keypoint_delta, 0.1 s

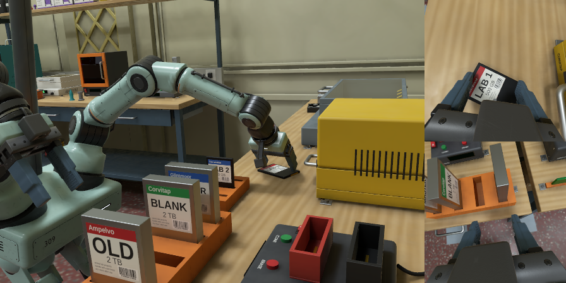R -258 216 573, 52 82 -25, -42 0 -91, 58. L 169 357 1052, 34 78 52, 84 0 -54, 79. Camera 382, -2 26 97, 100 6 0

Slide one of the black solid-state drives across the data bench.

R501500500 L512492506492502517472501500
